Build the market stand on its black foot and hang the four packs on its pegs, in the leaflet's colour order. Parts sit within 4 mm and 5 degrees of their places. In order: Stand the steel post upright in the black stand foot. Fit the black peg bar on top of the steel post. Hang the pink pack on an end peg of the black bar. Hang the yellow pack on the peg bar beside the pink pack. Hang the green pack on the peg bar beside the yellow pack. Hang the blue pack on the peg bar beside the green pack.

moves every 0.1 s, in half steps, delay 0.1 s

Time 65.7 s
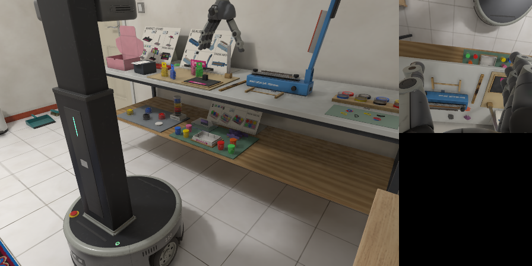C526 R520541552500600500418500558152t500408676i530590678m500590678r470590678e464391537

hold
B505500500
B517500500
B529500500
B532500500
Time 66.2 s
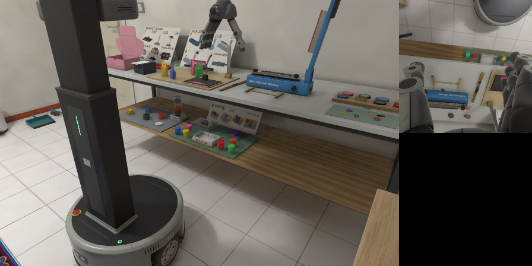C526 R522540555500600500418500558152t500408676i530590678m500590678r470590678e466391539

B522500500
hold
hold
hold
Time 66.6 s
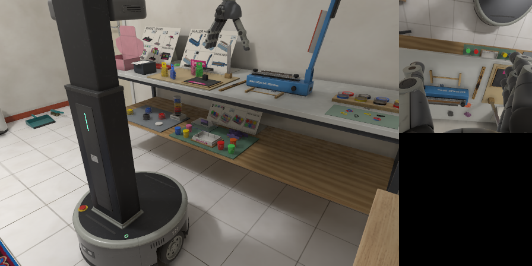C526 R527541562500600500418500558152t500408676i530590678m500590678r470590678e471391547

hold
hold
hold
hold
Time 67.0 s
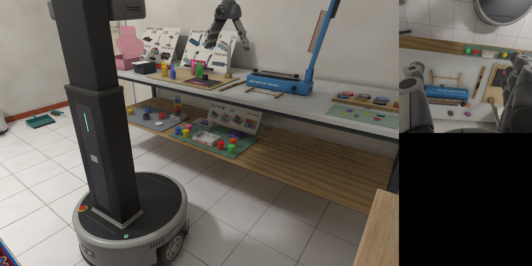C526 R527541562500600500418500558152t500408676i530590678m500590678r470590678e471391547

hold
hold
Ri500502499r500502499
Ri500510495r500510495
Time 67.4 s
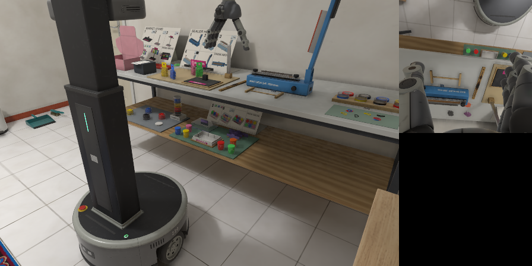C526 R527541562500600500418500558152t500408676i530590678m500590678r470590678e471391547

Ri500520490r500520490
Ri500523487r500523487
Ri500524484r500524484
hold
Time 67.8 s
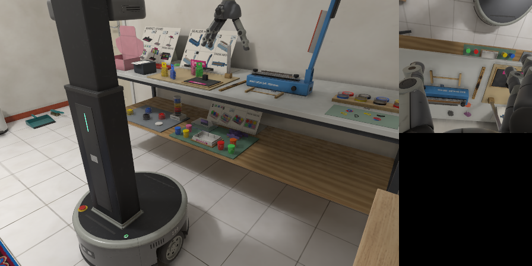C526 R527541562500600500418500558152t500407676i530611668m500590678r470611668e471391547

Ri500511492r500511492
hold
hold
R503500525t500508500m500493500
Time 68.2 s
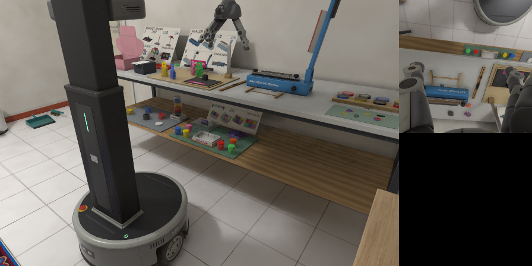C526 R527541562500600500418500558152t500407676i530624657m500590678r470624657e471391547

R509502557t500512500m500488500
R513502591t500511500m500489500
R516502616501502502500t500509499m500490499
R517500628t500508499m500490499
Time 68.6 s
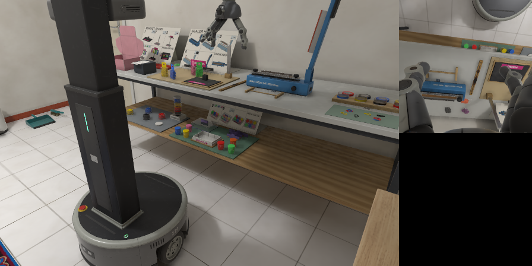C526 R529541577500600500418500558136t500419676i530624658m500578679r470624658e473393553

R519498630503502501500t500507500m500489500
R519496630503504503500t500507500m500488500
R517496630t500507500m500488500
R518496632503502501500t500507500m500488500
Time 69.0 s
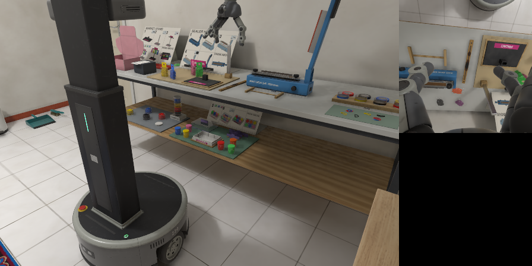C526 R533541606497600501420497560114t500427676i530624658m500564678r470624658e477399566

R520496632503502501500t500508500m500488500
R519494630503502501500t500508499m500488500
R518496628503502501500t500509500m500488500
R519496630503502501500t500509500m500488500
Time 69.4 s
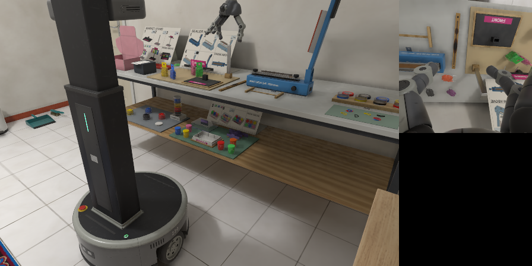C526 R537539635496600502421495561091t500436676i530624658m500550678r470624658e481408581

R519498630503502501500t500510500m500488500
R517508620503502501500t500510500m500488500
R515520601t500510500m500488500
R510532565t500511500m500495500
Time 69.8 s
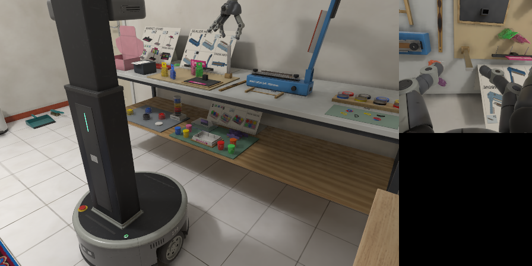C526 R541541665494600503422493563064t500447676i530624658m500534678r470624658e483427600

R504534528t500511500m500495500
R502522506t500512500m500497500
R502506499t500512500
Rt500512500
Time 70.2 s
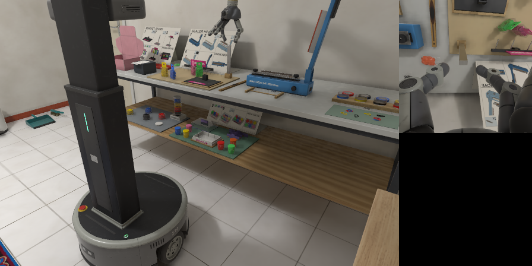C526 R541546669494600503422493563048t500458676i530624658m500530678r470624658e484433603

R500500500502500499500t500503499m500494499
Rt500508498i500498502m500485496r500498502
Rt500502500i500501499m500498500r500501499
R499502498t500508498i500499501m500494498r500499501
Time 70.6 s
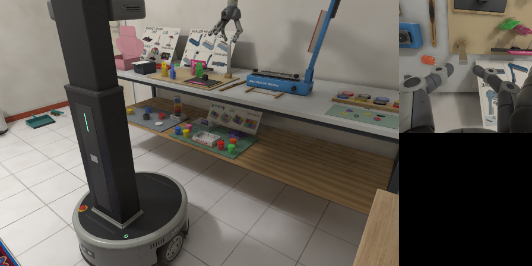C526 R541546669495600504422493563031t500467675i530623659m500521676r470623659e484432602

R499516498t500502501i500502498m500509502r500502498
R501532497
R501542497t500499501
R502542499i500503497r500503497
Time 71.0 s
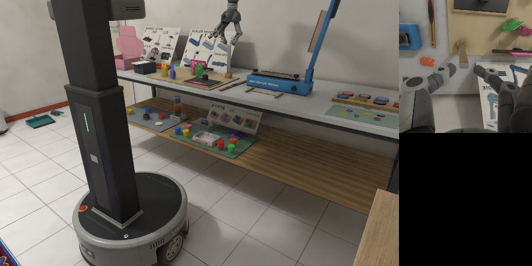C526 R541552668494600504422493562035t500470676i530622659m500528678r470622659e485436603

R500534500
R500520500
hold
R500502500
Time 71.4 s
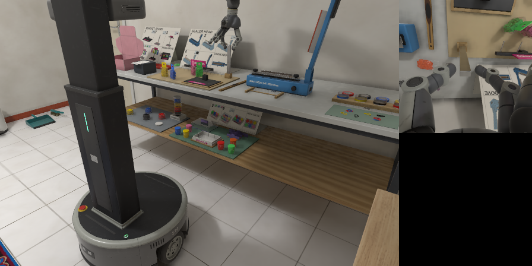C526 R541557668494600504422493562036t500469676i530622659m500528678r470622659e486439604

hold
R500500500
Rt500504500i500503498m500496500r500502498
Rt500505500
Rt500505500m500495500
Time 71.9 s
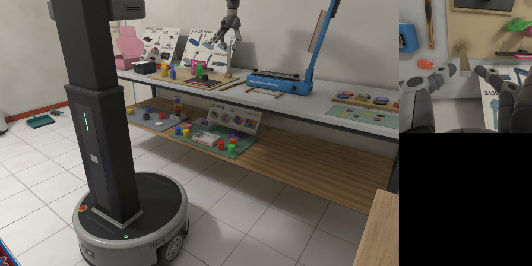C526 R541557668494600504422493563033t500471676i530623658m500527678r470622660e486439604

Rt500505500m500495500r500503497
Rt500505500m500496500
Rt500505500m500495500
Rt500505500m500495500
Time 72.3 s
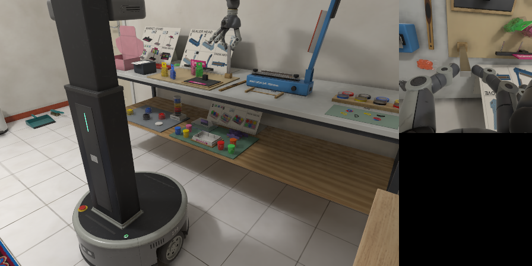C526 R541557668494600504422493563020t500477676i530625657m500521678r470621661e486439604

Rt500505500
Rt500501500m500499500
Rt500508497i500497503m500487495r500502498
Rt500515493i500493506m500475488r500499501
Rt500521490i500493506m500468483r500495504
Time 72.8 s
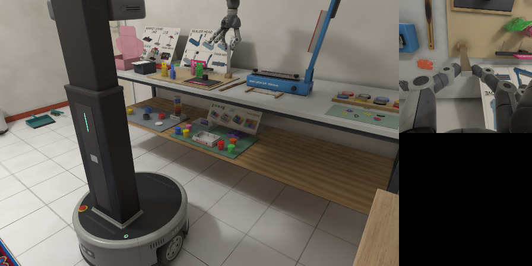C526 R541557668494600504422493563015t500480676i530624658m500518678r470620661e486439604

Ri500492506m500469485r500493505
Rt500520491i500492506m500469485r500492506
Ri500492506r500492506
Ri500492505r500492505
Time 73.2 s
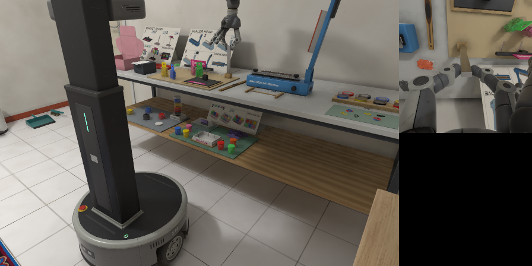C526 R541557668494600504422493563013t500481675i530615665m500518677r470613666e486439604

Ri500492505r500495503
R500496500i500492505r500498501
R500480500i500492505r500496502
R500462500i500492504
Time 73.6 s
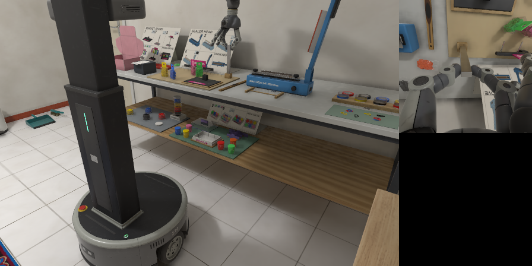C526 R541557668494600504422493563013t500481675i530604672m500518677r470606671e486438603

R497446499
R492438497r500496502
R475444486i500496501r500496502
R454456475
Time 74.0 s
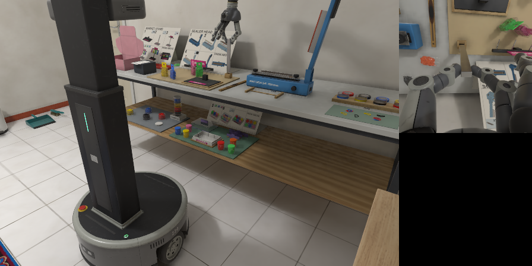C526 R540545668495600505422493562013t500481675i530597675m500518677r470601674e483428601

R428472463500502500500i500498501r500497501
R408484454
R397490447r500497501
R396492445499500503500
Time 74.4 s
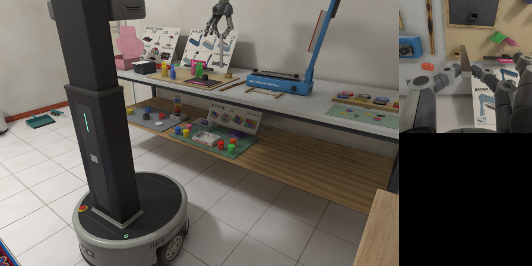C526 R523540659496600505423493563013t500481675i530595676m500518677r470597675e475409594

R411500452
R431512464
R458524480
R482530492
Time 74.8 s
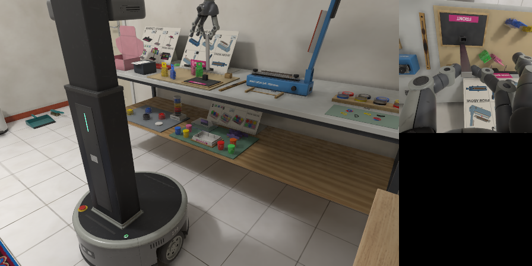C526 R507540650495600505423493563013t500481675i530595676m500518677r470596676e469401590

R497522497
hold
hold
hold
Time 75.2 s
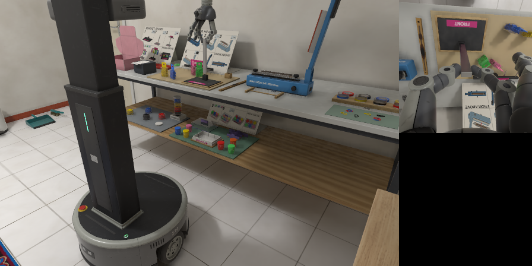C526 R504545649494600505423493563013t500481675i530595676m500518677r470596676e470403591

R500506500502500499500
R502514499
R502516499
R500516500
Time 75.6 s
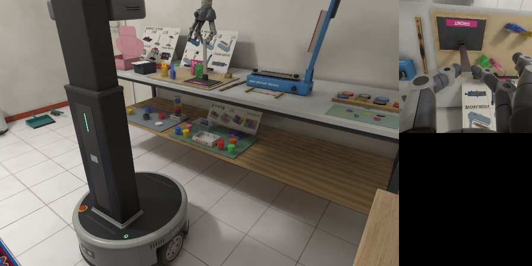C526 R505546649495600505423492563013t500481675i530595676m500518677r470596676e471403591

R500518500
R499526498
R500536500500500500500
R501542502
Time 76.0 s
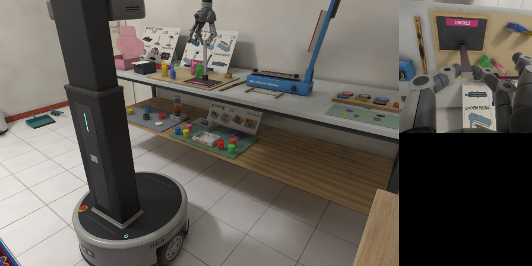C526 R505548649495600506423493563013t500482674i530595676m500518677r470596676e472405592

R498532501
R497524499
hold
hold
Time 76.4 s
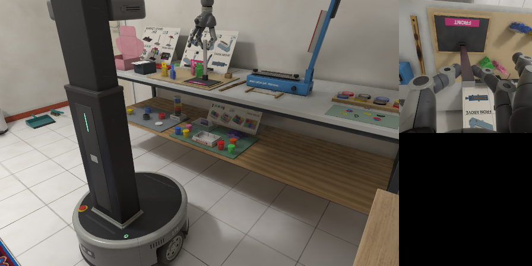C526 R505554649495600506423493563013t500482674i530595676m500518677r470596676e474408594

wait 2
Rt500510497m500484494
Rt500499500m500501500
Rt500498500m500502500
Rt500497500m500503500
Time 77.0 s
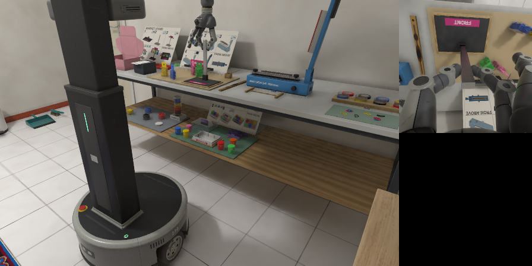C526 R505555649495600506423492563014t500481675i530595676m500519677r470596676e474409594

Rt500496500m500503500
Rt500491500i500509496m500507500r500508496
Rt500482500i500519490m500517500r500517491
Rt500480501i500519489m500523500r500517490
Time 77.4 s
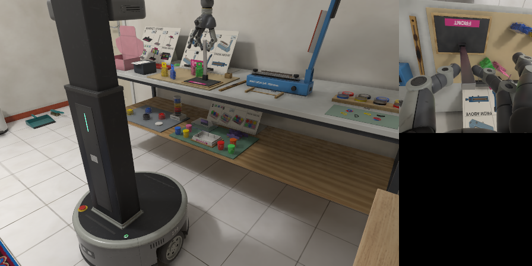C526 R505555649495600506423492563022t500477675i530596676m500523677r470597675e474409594

Rt500477502i500515490m500526501r500516489
Rt500474501i500510492m500528500r500513490
Rt500470500i500510492m500528500r500511492
Rt500466499i500507494m500527499
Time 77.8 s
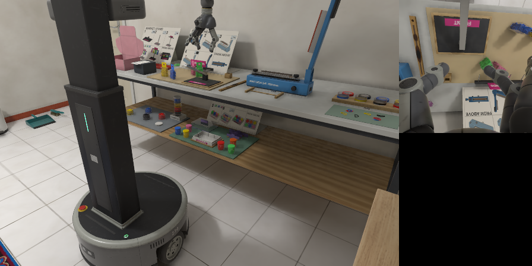C526 R505555649495600506423492563075t500452677i530617664m500551678r470618663e474409594

Rt500466499m500528500
Rt500476500m500516501r500501499
Ri500503497
Rt500493500m500505500
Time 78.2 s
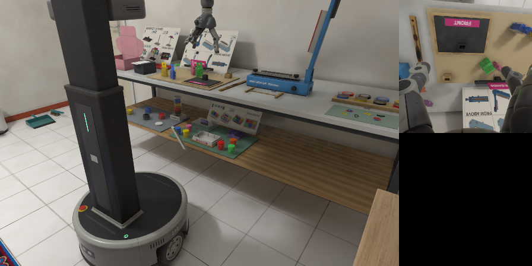C526 R505555649495600506423492563147t500415677i530622660m500585678r470623659e474409594

Rt500496499m500505499
Rt500497499
hold
hold
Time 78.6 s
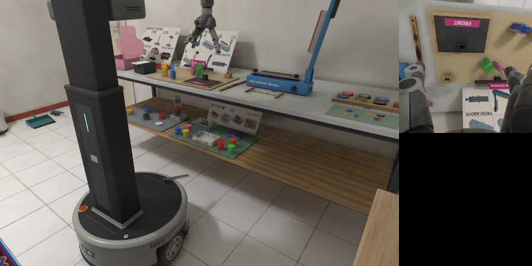C526 R505555649495600506423493563152t500409676i530622659m500590678r470623659e474409594

hold
hold
hold
hold
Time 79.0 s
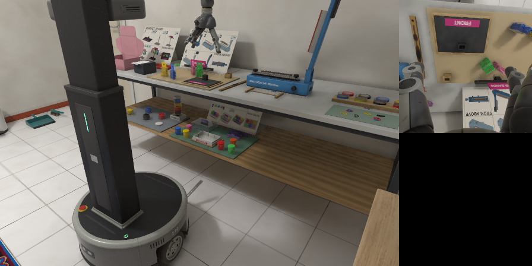C526 R505555649495600506423493563152t500407676i530622659m500590678r470623659e474409594

hold
hold
hold
hold
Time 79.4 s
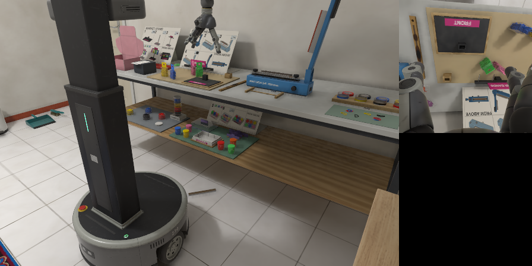C526 R505555649495600506423493563152t500407676i530622659m500590678r470623659e474409594

hold
R485498478498500501500e489488500
R468494454494500502500
R449488432489500504500
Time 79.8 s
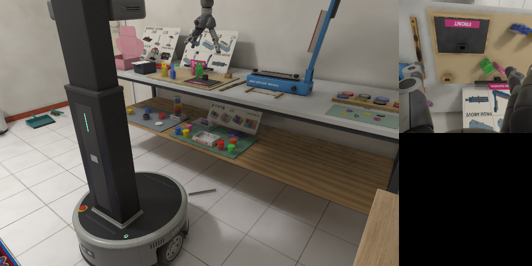C526 R504555647495600505423493563152t500407676i530622659m500590678r470623659e473408594

R436484415486500508500
R430486407486500508500
R431486402486500508500
R429484403484500508500
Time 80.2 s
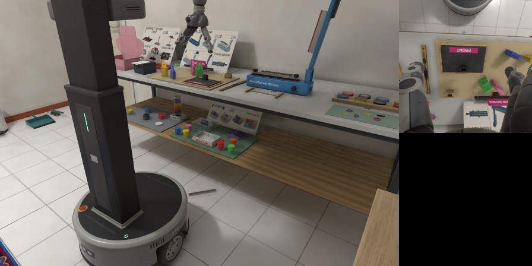C526 R489552627490599495423495564152t500407676i530622659m500590678r470623659e466397588

R430484405484498508500
R434486410485498506500
R438488416485500506500
R453490437488500507500
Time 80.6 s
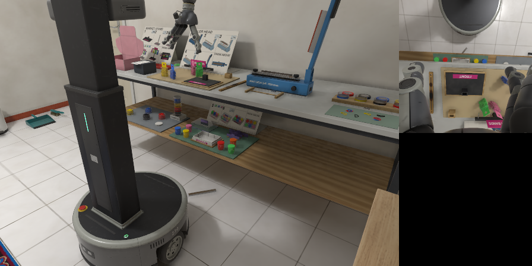C526 R474549606486598485423499564152t500407676i530622659m500590678r470623659e459390584

R469494458
R488498481494500502500
R495500493496500501500
hold
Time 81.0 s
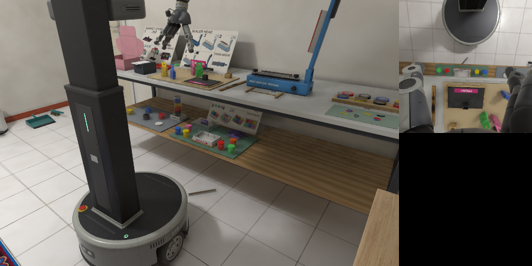C526 R468547598484597480423500564152t500407676i530622659m500590678r470623659e458389583

hold
hold
R503500501
R503500503 B499500500
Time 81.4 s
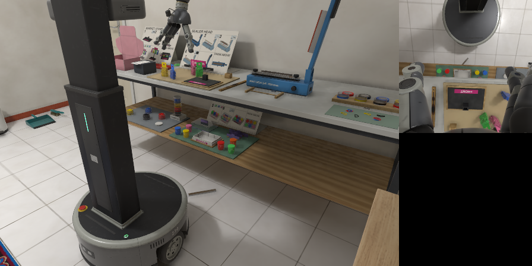C526 R468548598484597480423500563152t500407676i530622659m500590678r470623659e458389583

R504500505 B497500500
R502500506 B496500500
R503500507 B495500500
R506500511 B495500500
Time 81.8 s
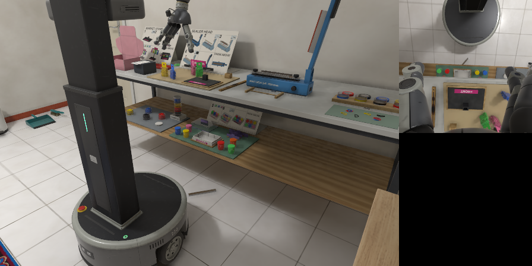C526 R468548598484597480423500564152t500407676i530622659m500590678r470623659e457389582

R509500512 B494500500
R511500511 B493500500
R509498512 B491500500
R510498515 B490500500
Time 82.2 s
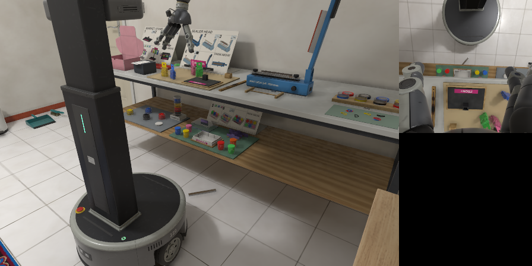C526 R468548598483597480423500564152t500407676i530622659m500590678r470623659e456390580

R513500517 B490500500
R513500517 B490500500
R513500518 B489500500
R514500520 B487500500
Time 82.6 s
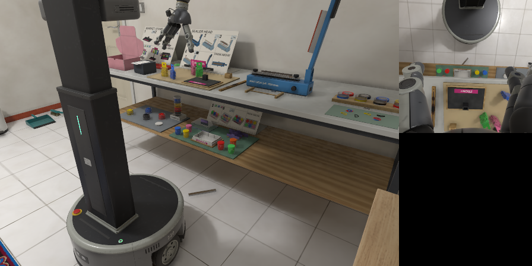C526 R468547598484597480423500563152t500407676i530622659m500590678r470623659e455391578

R516500520 B487500500
R517500521 B487500500
R517500523 B486500500
R517500523 B485500501
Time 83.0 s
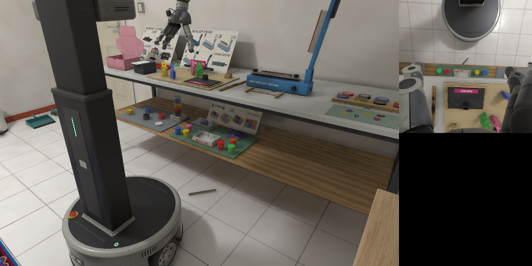C526 R468548598483597480423500564152t500407676i530622659m500590678r470623659e453393575

R517500523 B484500501
R518500525 B484500500
R519500527 B484500500
R519500527 B484500500
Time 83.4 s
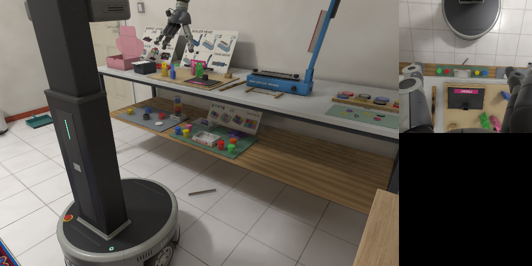C526 R468547598484597480423500563152t500407676i530622659m500590678r470623659e451395572

R519500527 B484500500
R519500527 B483500500
R519500527 B483500500
R519500527 B483500500
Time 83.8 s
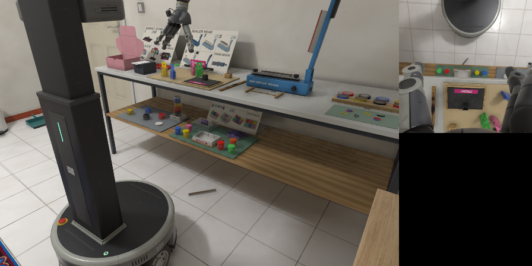C526 R468548598483597480423500563152t500407676i530622659m500590678r470623659e449398568

R519500527 B483500500
R521500528 B483500500
R521500528 B483500500
R519500527 B483500500
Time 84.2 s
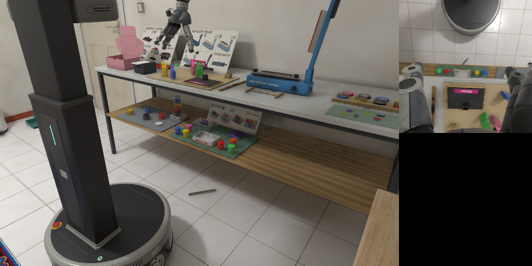C526 R468547598483597480423500563152t500407676i530622659m500590678r470623659e445402564

R516500526 B484500501
R519500527 B484500501
R518500525 B484500500
R517500523 B485500500
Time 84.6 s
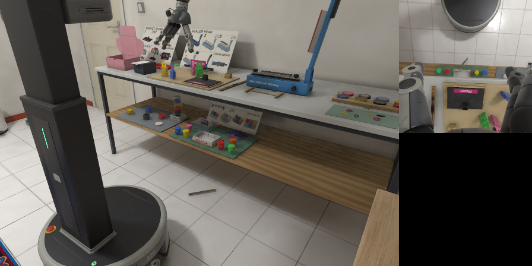C526 R468548599484597480423500563152t500407676i530622659m500590678r470623659e443404561

R517500523 B486500500
R517502523 B486500500
R517500521 B486500500
R516498520 B487500500
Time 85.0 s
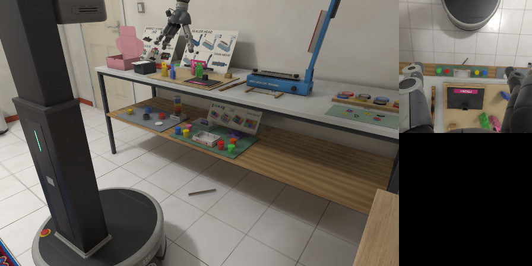C526 R468548599483597480423500563152t500407676i530622659m500590678r470623659e441408559

R513500518 B488500500
R512502521 B488500500
R512500519 B489500500
R510498515 B490500500
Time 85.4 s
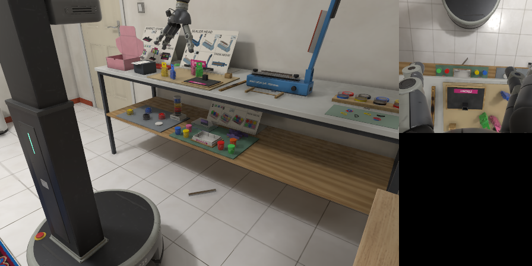C526 R468547599484597480422500563152t500407676i530622659m500590678r470623659e438411555

R511500513 B491500500
R511502513 B492500500
R509500512 B493500500
R507500512 B494500500
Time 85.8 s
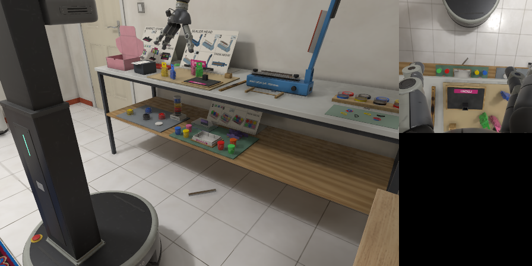C526 R468548598484597480423500563152t500407676i530622659m500590678r470623659e437413554

R505500509 B494500500
R505500507 B495500500
R506500504 B497500500
R503500503 B498500500
